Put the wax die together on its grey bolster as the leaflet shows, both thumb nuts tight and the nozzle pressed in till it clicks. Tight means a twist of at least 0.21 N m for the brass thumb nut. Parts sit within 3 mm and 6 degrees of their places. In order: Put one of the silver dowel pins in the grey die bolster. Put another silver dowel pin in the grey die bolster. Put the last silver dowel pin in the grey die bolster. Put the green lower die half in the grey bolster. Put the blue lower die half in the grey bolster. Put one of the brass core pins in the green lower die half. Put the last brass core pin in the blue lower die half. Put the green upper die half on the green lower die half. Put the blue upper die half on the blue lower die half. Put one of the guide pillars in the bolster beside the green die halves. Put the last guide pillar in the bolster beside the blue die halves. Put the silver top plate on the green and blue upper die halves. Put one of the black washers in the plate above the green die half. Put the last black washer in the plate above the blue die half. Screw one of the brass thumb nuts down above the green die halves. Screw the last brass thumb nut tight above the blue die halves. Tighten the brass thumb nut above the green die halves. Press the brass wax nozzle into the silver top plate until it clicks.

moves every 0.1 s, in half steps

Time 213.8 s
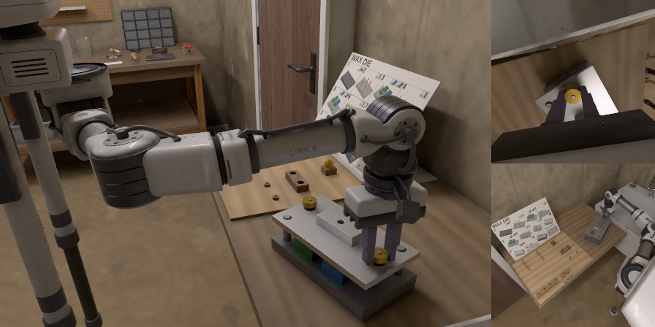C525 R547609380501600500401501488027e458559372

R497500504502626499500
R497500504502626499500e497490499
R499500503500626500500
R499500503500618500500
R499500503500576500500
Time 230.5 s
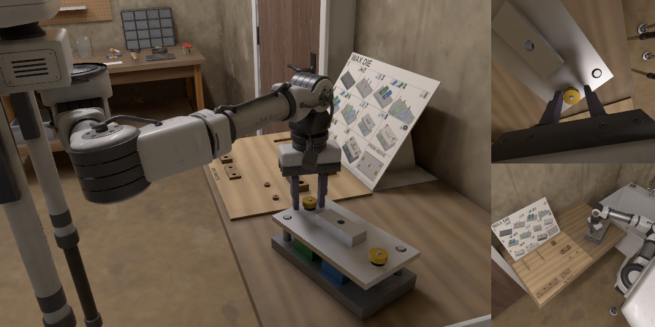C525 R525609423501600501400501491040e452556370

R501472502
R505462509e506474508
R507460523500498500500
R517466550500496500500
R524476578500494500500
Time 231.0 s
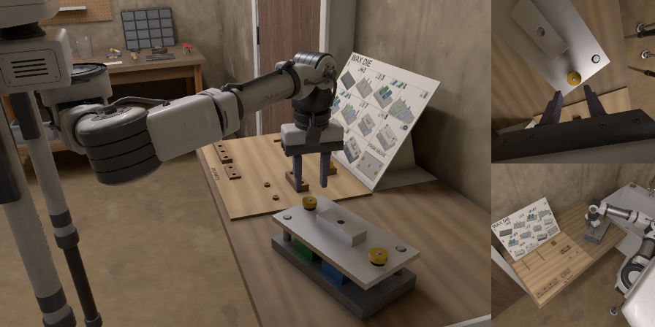C525 R528600430501600501401501489040e456551373

R530486595500492500500
R531492601500490500500e574486561
R530496604500490500500e571488565
R531498605500490500500e569492570
R534500606500490500500e568498575
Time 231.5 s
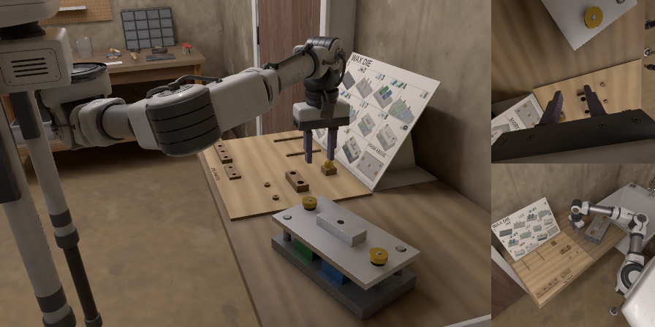C525 R536598457500600501402500480040e475548388

R534502606500490500500e563500580
R533504604502492499500e557500581
R532506603502492499500
R530514599501490497500
R529524595499490498500
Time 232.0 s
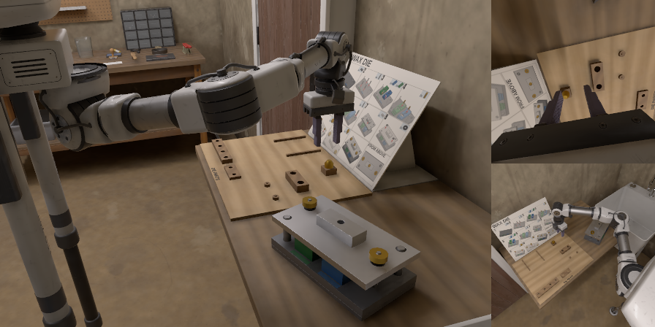C525 R545600483500600501404500472040e490549409

R525538584500492500500
R519550569500494500500e526524559
R512550541e515522533
R506540517e506518512
R502522504502500499500e502514499
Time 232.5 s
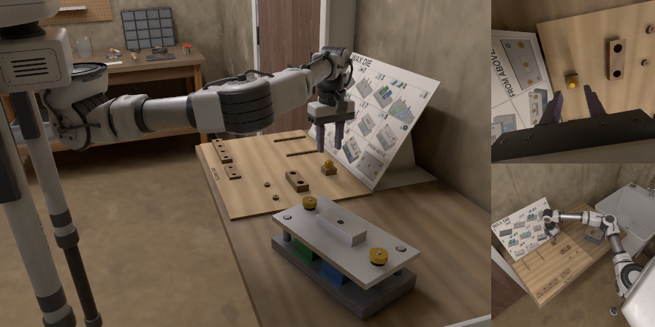C525 R549611495500600501405500469040e497555422

R500508500e498502496
Re499496498
R500500500
R502504499
R502524499
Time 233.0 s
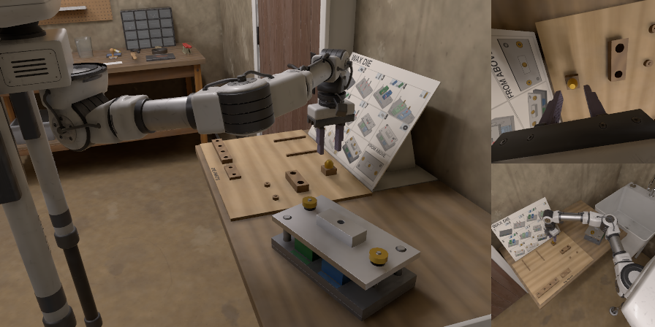C525 R549612495500600501405500469040e497555422

R504542498
R502552499
R503548501
R501530502
R500512500
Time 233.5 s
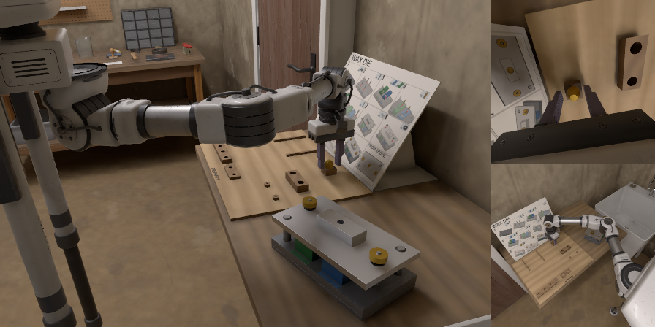C525 R550623495500600501405500469040e497561422

hold
R499500498500498500460
hold
hold
hold
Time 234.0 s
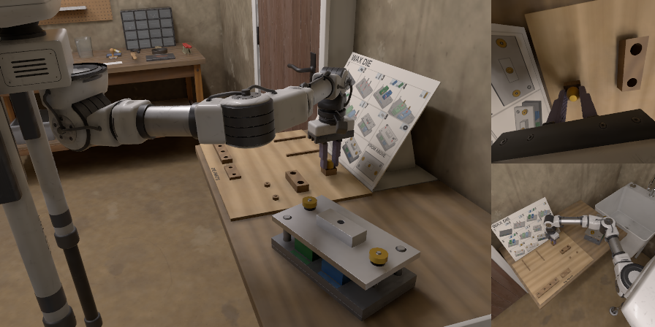C525 R550623495500600501405500468023e497561422

hold
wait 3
R501486502
R501470502
R500454500e500474504
R501446497e496464500
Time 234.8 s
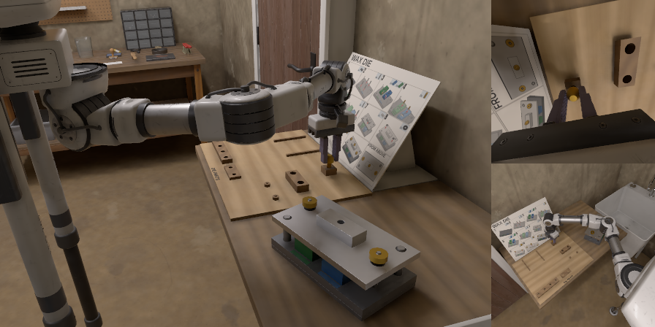C525 R550618495500600501405500468023e497559422

R499432489
R498420479
R496418457
R493428438
R491446417498502501500e468468438
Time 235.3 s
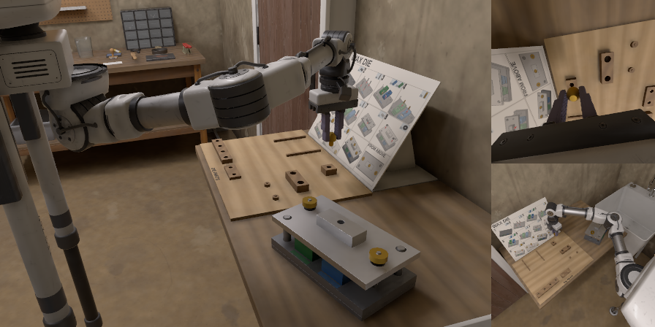C525 R549599487500600501405501468023e493550416

R488464405
R487478395
R487492390
R487498387e448502421
R487500387e448500428
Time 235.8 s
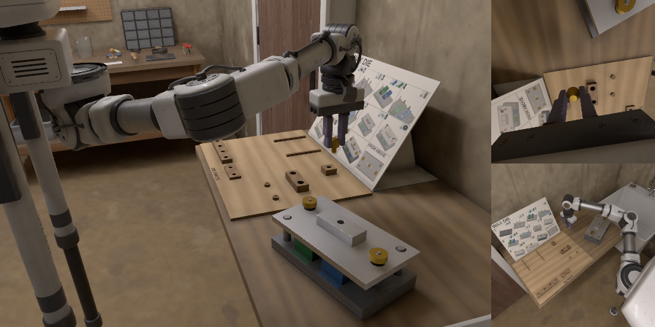C525 R545594460500600501405500469023e482547397

R486500388e445502432
R486500388e445508436
R487500387e443506441
R487500387e441504445
R487500387500500500500e441504449
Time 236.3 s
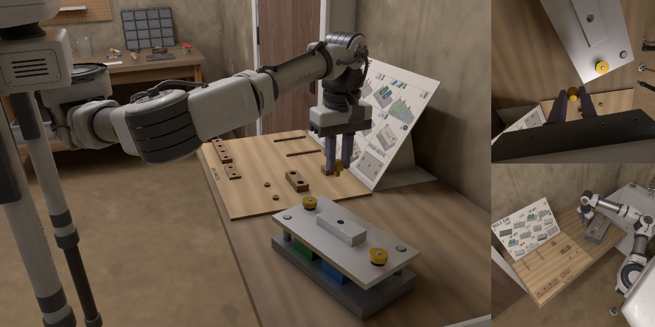C525 R541594434500600501405500469023e467548381

R486500388
R487500390
R488500398
R491500421e467502479
R494500449e478494489
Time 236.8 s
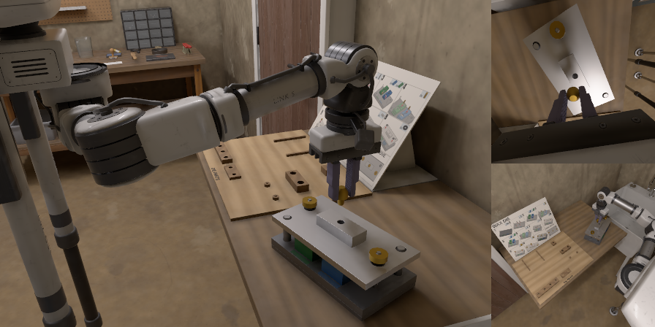C525 R537594405500600501405501469023e455551372

R497498477e488496495
hold
R500500500
hold
R500504500
R500522500
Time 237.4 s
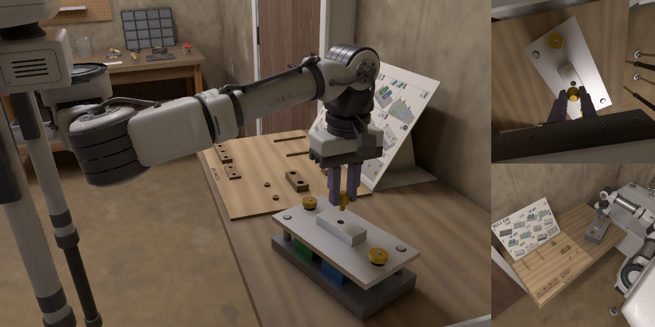C525 R536594402500600501405501469023e453550371

R499540498
R499542498
R500532500
R500516500
hold
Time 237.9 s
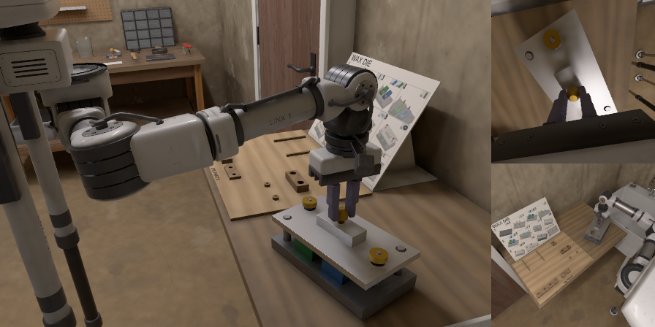C525 R536602402501600501405501469023e453555370

hold
hold
R500510500
R500516500
R500518500
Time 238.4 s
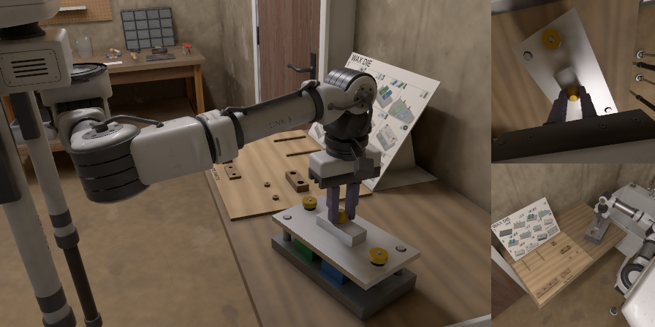C525 R536603402501600501405501469023e453556370

R500518500
R499520498
R499518498e497498499
Re500498500
hold
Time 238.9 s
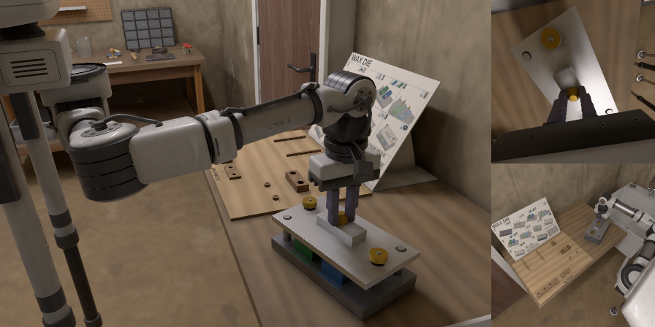C525 R537604402501600501405501469023e453555370

hold
hold
R500508500
R500502500
R500498500
R499496498
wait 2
R500496500498500501514
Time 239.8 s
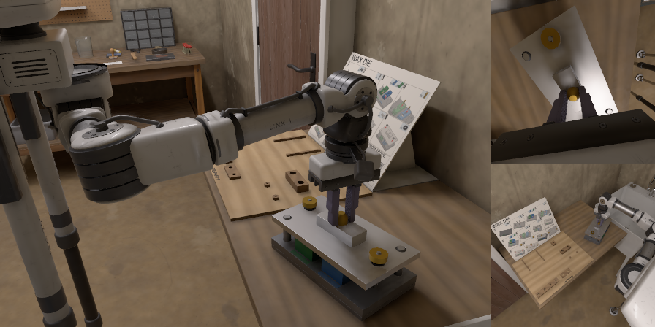C525 R537604402501600501405501469023e453556370

R500496500498500501511
hold
hold
hold
hold
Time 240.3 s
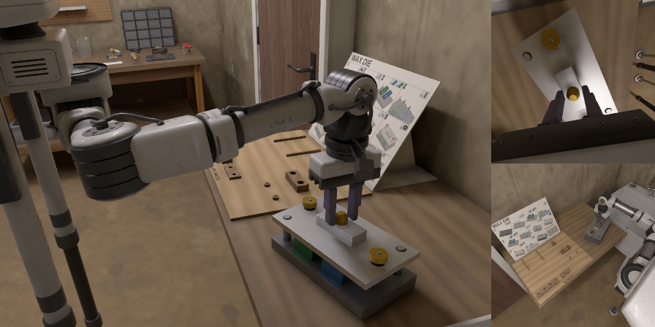C525 R536603402500600500405500469034e453555370

R500492500
R498476501
R496454502
R492438502
R477430507e484462499
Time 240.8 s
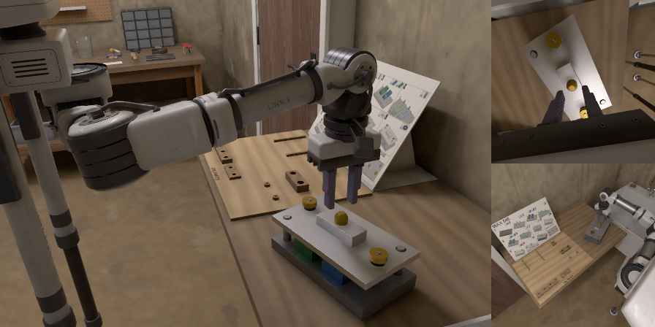C525 R535593402500600500405500469034e453551371

R454432515e470460493
R445440519
R453458517
R472476512
R488492504
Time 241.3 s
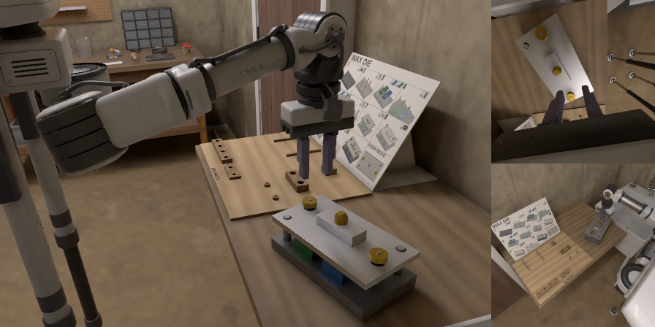C525 R525582406500600500405500469034e446544369

hold
R500500500
hold
hold
hold
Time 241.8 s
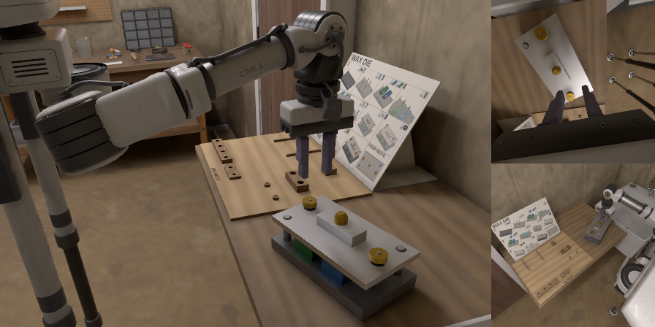C525 R525582406500600500405500469034e446544369

hold
hold
hold
hold
hold
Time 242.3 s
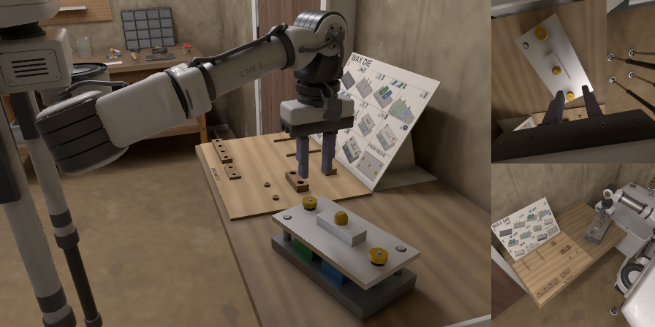C525 R525582406500600500405500469034e446544369

done
